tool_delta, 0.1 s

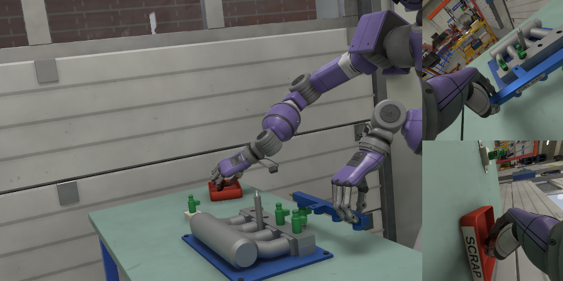R -4 401 1575, -34 69 64, -92 -8 -39, 27, tips 15 25 124, 21 68 126, 4 67 125, -13 62 122. L 264 350 985, 1 100 0, 92 -1 39, 17, tips 15 -30 124, 21 -62 125, 4 -62 126, -12 -62 122. Camera 437, -2 15 99, 99 12 0

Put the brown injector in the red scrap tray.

R499500499500500500502t500499500i500501500m500501500r500502500 L500500500500500500485t501481494i499509497m500506498r500505498
